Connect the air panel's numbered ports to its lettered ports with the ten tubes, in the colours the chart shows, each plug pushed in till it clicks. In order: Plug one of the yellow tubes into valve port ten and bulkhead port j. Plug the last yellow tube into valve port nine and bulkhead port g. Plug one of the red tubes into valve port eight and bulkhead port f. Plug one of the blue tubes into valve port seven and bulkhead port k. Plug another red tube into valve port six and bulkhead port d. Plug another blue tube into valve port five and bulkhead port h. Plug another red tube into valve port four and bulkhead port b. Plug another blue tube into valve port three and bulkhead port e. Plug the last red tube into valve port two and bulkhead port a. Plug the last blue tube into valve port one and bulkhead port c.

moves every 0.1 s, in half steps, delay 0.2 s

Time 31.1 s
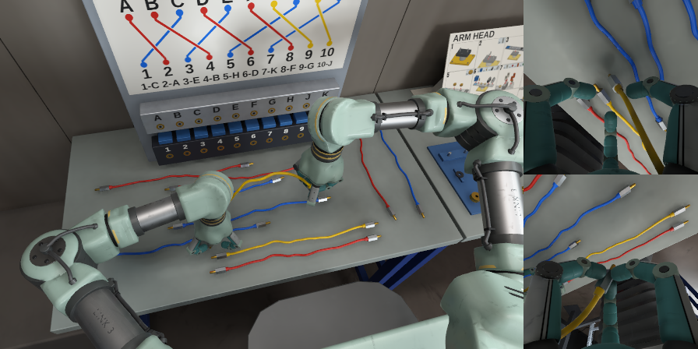C555 R535663356500600500569500428010t500485631i508504630m487506632e606605357 L475697338497600502483498598042t500530633i525485633m475486633e418638298

R506480499 L476410480527534451500
Ri495496498m516484481 L483434488523526464500
L493462493
L500482496505506491500
L504494498
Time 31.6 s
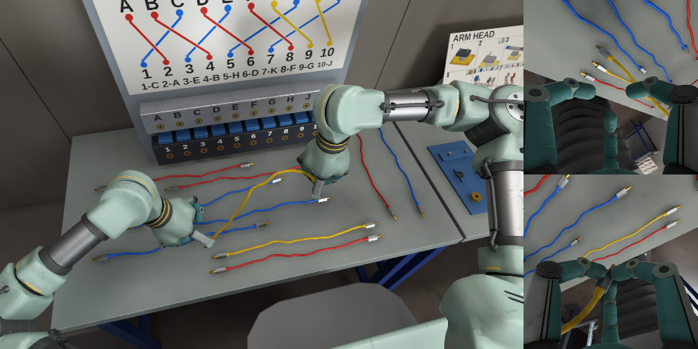C555 R537657356500600500569500428010t500485631i509504630m487505632e607601355 L469674333540590518507478597042t500529632i525485633m475485633e404638269

Rt499512491i496497498
R502498498
hold
Rt499512491i497497499
hold
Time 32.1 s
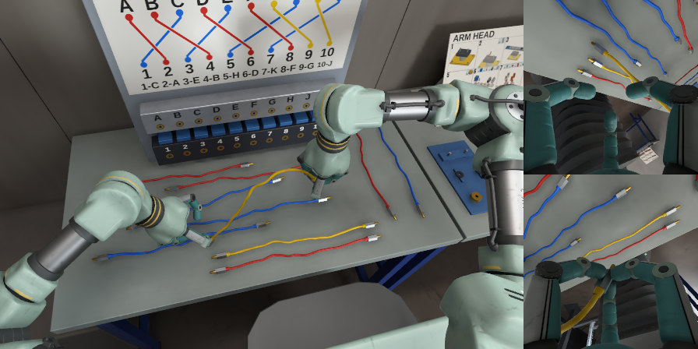C555 R537657356500600500569500428010t500485631i508504630m487505631e607601355 L469673333542589518507477597042t500529632i525485633m475485633e404638268

L502504500498498504500
L502516502497496512500
R504498498500500502500 L504540504492492525500
L505566506490486539500
L505586510487482551500
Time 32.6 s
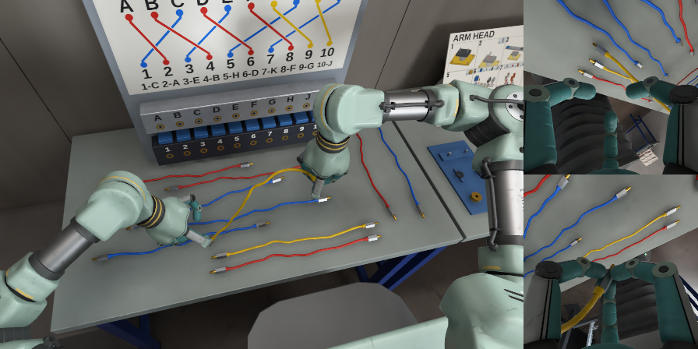C555 R537657356500600500569500428010t500485631i509504630m487505631e607601355 L469674333540590518507478597042t500529632i525485633m475485633e404638269

Rt499512491i498497499m516486482 L505600514486478560500
L509600515487478557500
L514590517491482549500
R502496498 L520570518493488535500
L526550520496494520500
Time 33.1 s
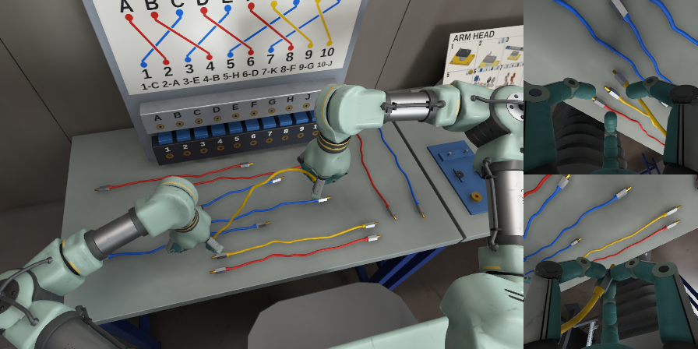C555 R537657356500600500569500428010t500485631i509504630m487505631e608601355 L469694336503599510500490599042t500529632i525485633m475485633e412640287

L526534518
L521520514
Rt499512490i498498500 L515512509
hold
hold
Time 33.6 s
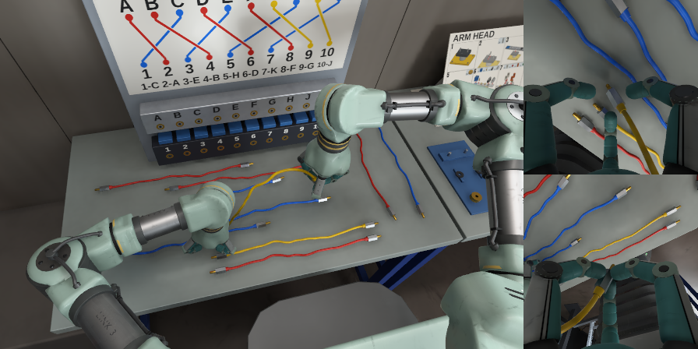C555 R537657356500600500569500428010t500484631i509503630m487505631e607601355 L472706340486599506496493600042t500529632i525485633m475485633e421644300

hold
Rt499513490m517485481 L504500500t500496500i497502500m503502500
L508502501t500487500i490506500m510506500
Li490506500m510506500
Rt499512491m516486482 L506498499t500490500i490506500m511506500
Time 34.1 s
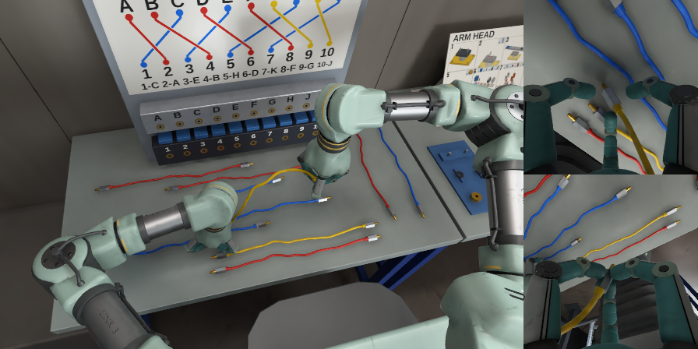C555 R537657356500600500569500428010t500484631i509503630m487505631e607601355 L474707341486599507496493600041t500529632i525486633m476486633e422645300

L502486498t500492500i491505500
R502498498t499513490i499498500m516486481 L502474498t500494500i495503500m505503500
R504500500502500502500 L508454501504502502500t500503500i495503500m501501500e505480510
R509504505506502503500 L519440508506506501500t500499496i494504494m508505494e510470517
R520516516517506506500 L544432520514514503500t500494493i488507489m514509488
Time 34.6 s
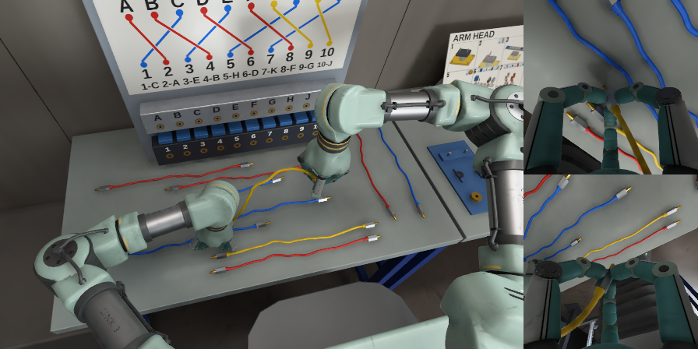C555 R537657356500600500569500428010t500485630i509503631m487505631e607601355 L474706341486599507496493600013t500514633i512493633m487492634e422644301

R531528527527510511500 L568428534520522504500t500489491i487507487m517509485
R544542540540514518500t499509494i499501501m512488487 L593430547529532507500m515509487
R551550549546516522500t499508495m511489489 L608432556535538509500t500489493i487507489m515509488
R555554555551518525500t499509494m512488487 L618434561539540508500i486508488m516510487
R555556555551518527500t499509494 L618434561539540508500
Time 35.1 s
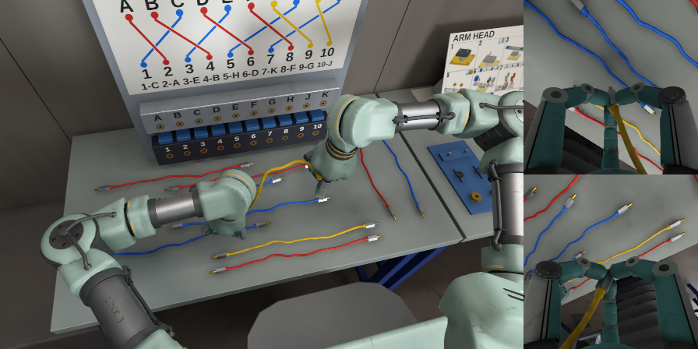C555 R541662362494599515565515425011t500485630i511502631m488506631e615605355 L484692347486597520508481598009t500515630i510495631m489494631e428636309

R555556553551518529500t499510494i497501500m513488487 L618434561539538510500
R553556553551516529500t499511493i495500498m514487485 L614434561539536512500
R551554553549516529500t499512492i493499497m516486483 L614436561542534514500
R550554556549514529500t499513491i493498496m517485482e550574475 L612438560540530514500e599512543
R545550554547514532500t499513491e573618445 L610440558540528516500
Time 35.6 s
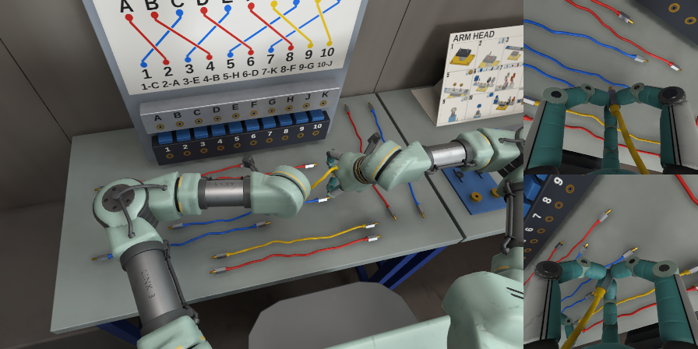C555 R554676377478581555545558432010t500485630i510503631m488506631e638630350 L513676364489584554541454579009t500515630i510495631m489494631e452630325

R537546555547510532500t499513491m516486483 L604442556538524516500i487508489m515510487
R528542564547510534500 L594442561540524518500
R515540571549510533500t499512492i494499498 L587446566540522518500
R493530577549508533500 L562454582540520520500
R476526583548506536500 L534460599542516522500
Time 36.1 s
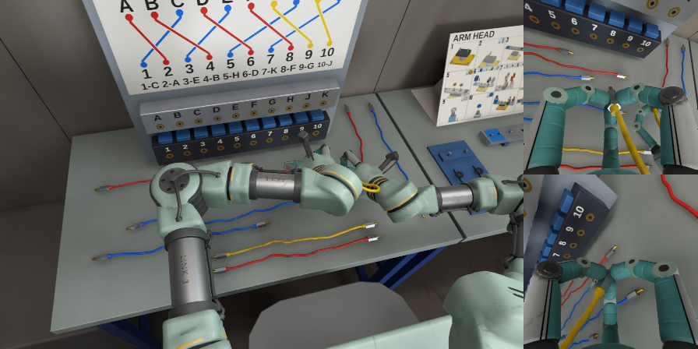C555 R562686391469550580522586454010t500485630i510503631m488506631e651652339 L537663379493563577562442553009t500515631i510495631m489494631e473632332

R462524584543504534500 L501478610546512522500
R453522581539504528500t499512492i494500498m515485483 L485496612550510521500
R452518567528502519500 L475520597552504519500
R455512555519502512500e440534522 L477534577550500517500
R466504539 L485536552541498512500
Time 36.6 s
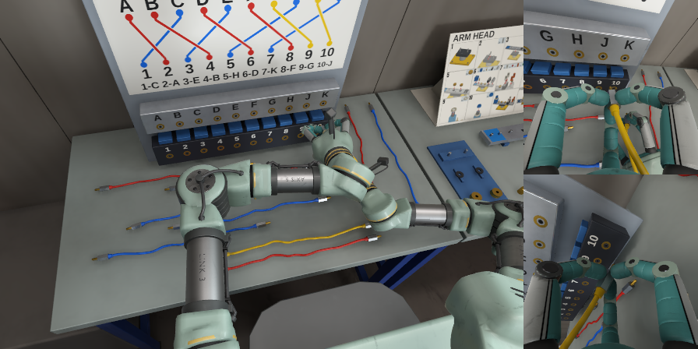C555 R556692409464514592497599484010t500485630i510503631m487506631e642669338 L542657403493533594576441526009t500515631i510495631m489494631e477636333

R476500524504502504500t499510493i497500499m514487485 L489528533531498507500m514511487
R487496513t499507495i499502501m511489489 L492516519520498504500
R491494507 L495508511
Rm513488487
Rt499508495 L498498500502498500500
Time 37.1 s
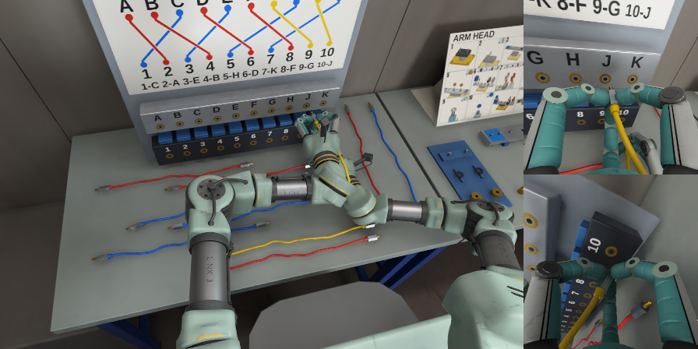C555 R551694416465507593493599490010t500485630i510504631m487506631e636671341 L539662413490508599580442513009t500515631i510495631m489494631e479643333

hold
L498498496i488509489
hold
hold
hold
R498496496 L496498496
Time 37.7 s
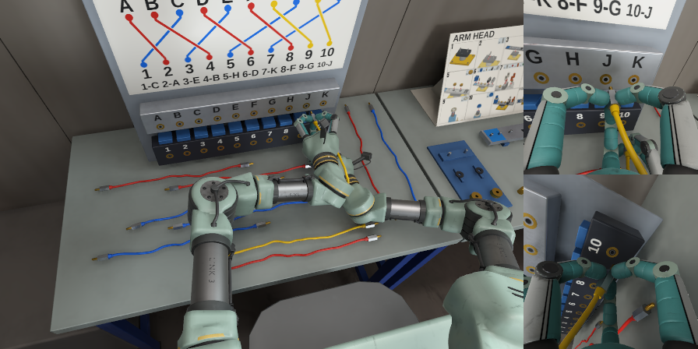C555 R550693417465507593493599490011t500485630i510504632m487506631e636671341 L539663414489506599580442512009t500515631i510495631m489494631e480644333

R496496496 L494498497
hold
hold
hold
R498496504498492502500 L496496504502500502500
R497496514497484506500i498501499 L495498513504498502500i489509490m514512487
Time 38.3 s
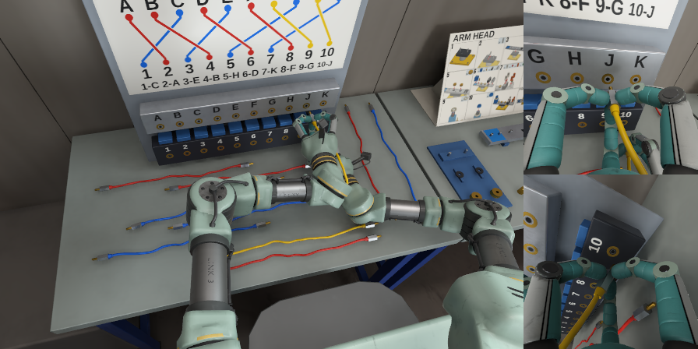C555 R550693417465507593493599490011t500485630i510504632m487506631e635671341 L538663414489506599580442512009t500515631i510495631m489494631e480644332

R498496526497474510500 L492498521506496501500
R497498530497470512500 L492500523508496501500
R497496528497470512500 L492500517
R498496524497476510500t499508495m513488486 L495498509
R499496514497484506500t499508495i497501500
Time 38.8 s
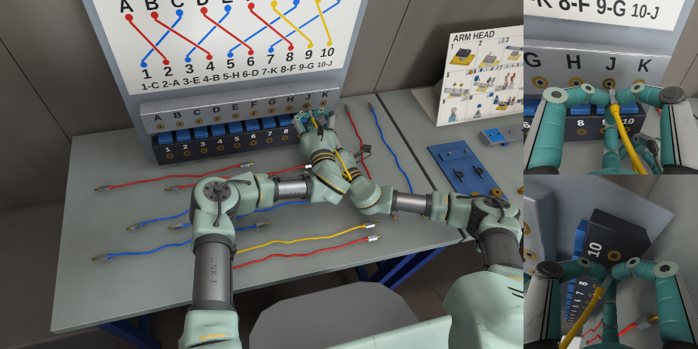C555 R549693422450505587488598487011t500485630i510504631m487506631e638668341 L537663418487503599581442512009t500515631i510495631m489495631e481644333

R498498504
hold
hold
L498498498500498500500
R498496498
R496496500 L498498500
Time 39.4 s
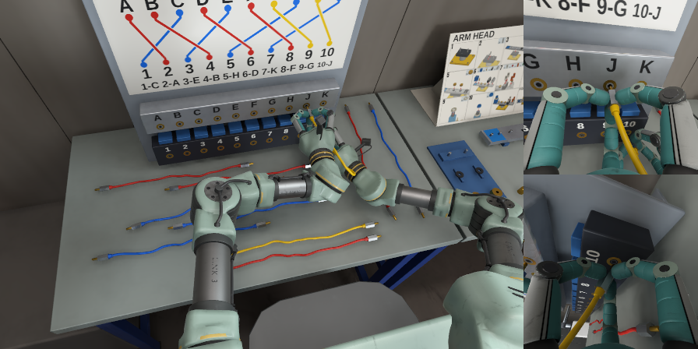C555 R549693424442505582485598484011t500485630i510504632m487506631e639667341 L537663419487502599581442511009t500515631i510495631m489495631e482644333

R496496504 L496498502
R495498507 L497498506
R497500506 L495496509
R496504504 L497496508
R498506502 L497496506i490509491
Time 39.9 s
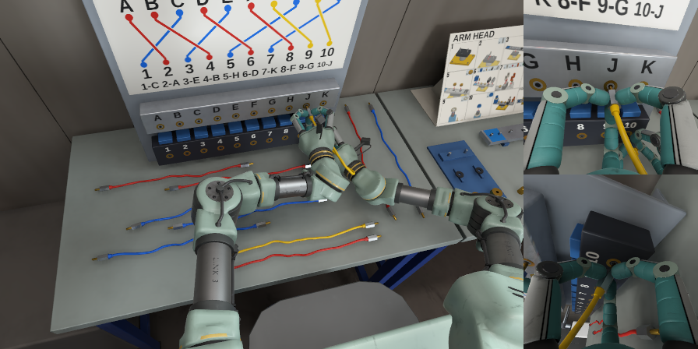C555 R548693426442505582485598484011t500485630i510504632m487506631e638667342 L536664420487502599581443512009t500515631i510495631m489495631e482644333

R498508502
R498512502t499509495i495500498m515487485
Rt499511493i493499496m516486483
Rt499512492i492498495m518486481
Rt499512492
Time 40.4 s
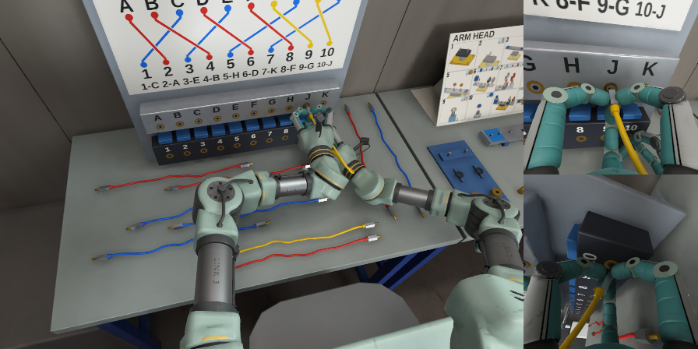C555 R548694426442504582485598485011t500484630i510504632m487505631e637668341 L536664421487502599581443512009t500515631i510495631m489495631e483644333

Ri493499496m518487482
R498506502t499512493i494499497m517487483
L496498502
L497498506
L495498513t500488492i491509491m513513486
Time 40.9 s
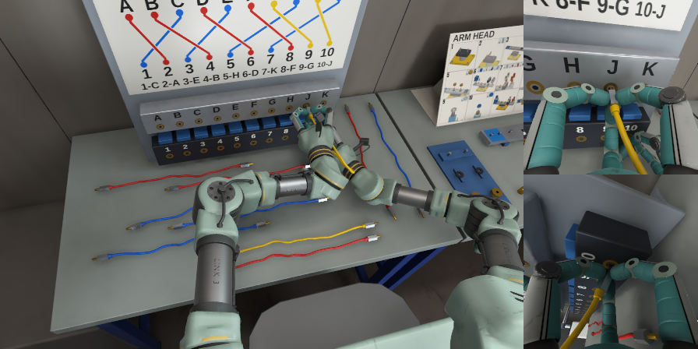C555 R548695426442504582485598485010t500484630i509504631m487504631e637668341 L536664421487502599581443512009t500515631i510495631m489495631e483644333

L494496517
Rt499511493m518487482 L492496521
L492498521t500489493m514512486
L492498523
Rt499512492i495499497 L492498521
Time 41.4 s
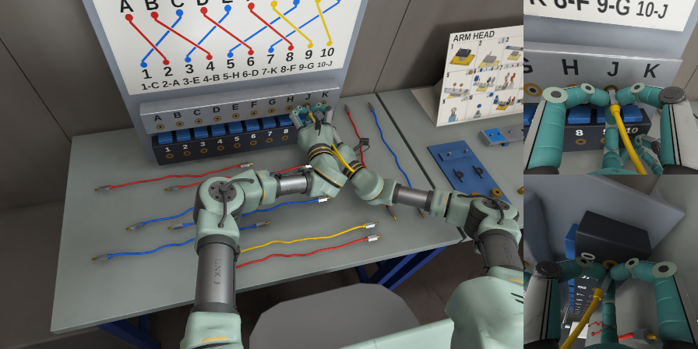C555 R548695426442504582485598485010t500484630i509503631m487504631e637668341 L536664423487502599581443512009t500515630i510495630m489495631e484643333

hold
Li484507488m517508487
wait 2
L496496498
Rt499512493i496499498m517487482 L497494486
L496494484
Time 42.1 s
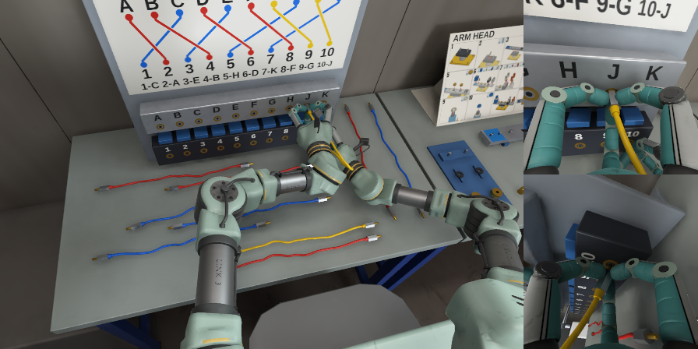C555 R548695426442504582485598485010t500484630i509504631m487504631e637668341 L535664424487502599581443512009t500515630i511495629m489495630e484643333

hold
Rt499512492m517488484
hold
Li486508488
hold
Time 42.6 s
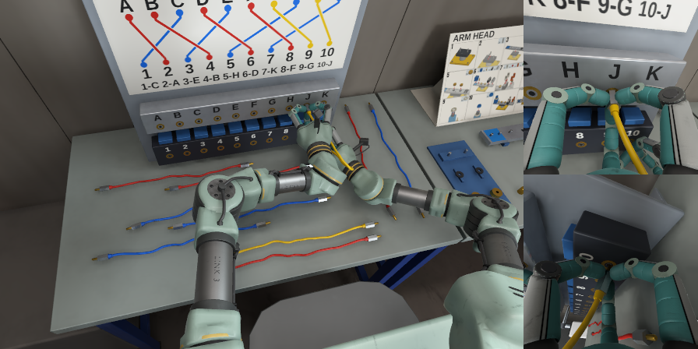C555 R548695426442504582485598485010t500484631i509503630m487504630e637668341 L535663424487502599581443512009t500515631i509495631m489495631e483643333

R498500504 Lt500490493i487508488m516508486
R497498506t499512492i497500500
R495496509 Li488507489m516508487
R495494509
R495496509
hold
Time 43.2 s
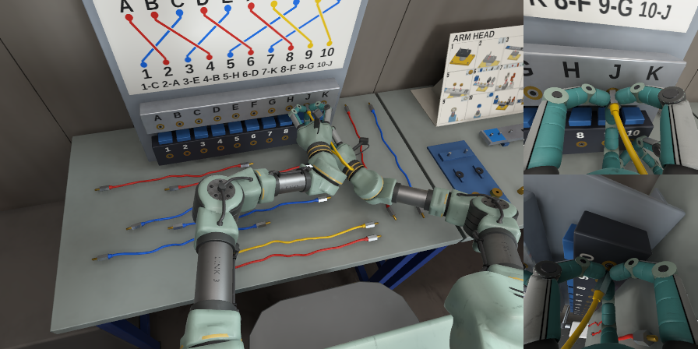C555 R548695427442504582485598484010t500484630i509503630m486504630e637668342 L535663424486502599581443513009t500515631i509495631m489495632e483643333

Lt500491494
hold
Li489507490m515508487
Rt499509494i498500500m513490489
Rt500503498i499500500m505496497 L499496494
Rt500499500i501500500m500500501 L500496496
Rt500498500i502501500m498501500 L498496498
Rt500497500i503502500m497501499
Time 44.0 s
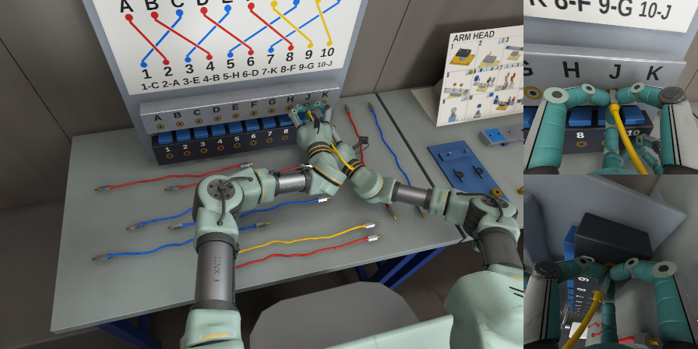C555 R548694427442504582485598484011t500483630i509503630m487504630e637668342 L535663424486502599581443512009t500515631i509496631m489495631e483643333

R496494496502506498500t500497500i503502500m497501499 L498496498
R497492490502512496500t500497500
R498492484503522490500t500499500
R500492480503530486500t500501501i505504501m499502501 Lt500490493i488507490m516509487
R500494478503532486500t500501502i505505502m499503502
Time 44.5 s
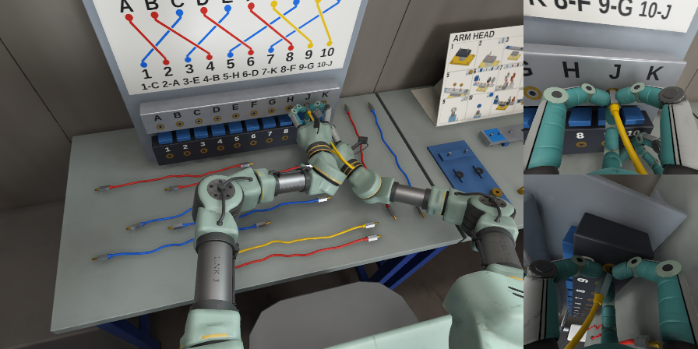C555 R547694427446504584486598486019t500479630i512505630m483506630e636668342 L535663424487502599581443512009t500515631i509496630m489495631e483643333

R500494480503530488500
R499496486501520492500
Re486500505
hold
hold
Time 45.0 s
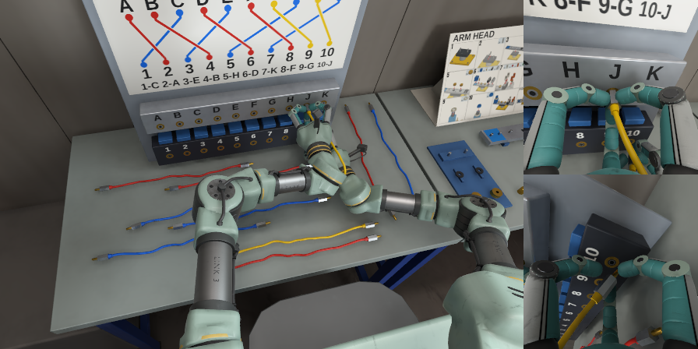C555 R548694424464507593492599490024t500480632i517509632m482509632e632670343 L535663424487502599581443512009t500515631i509496630m489495631e483643333

hold
Rt500505501i497499501m504499501
Ri492496501
Rt500505500i496498500m505499500
Rt500505500i496497500m505498500
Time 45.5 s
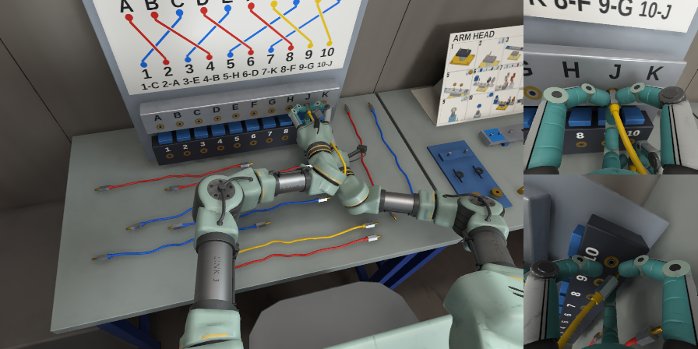C555 R548694424465507593492599490023t500480632i517510632m482509632e632670343 L535663424487502599581443512009t500515631i509496630m489495631e483643333

Rt500504500i497498500m500500499
Rt500499500i499499500m501499499
Rt500504496i492496494m508495494
Rt500508492i487493488m516491488
Rt500511491i485492487m516491487
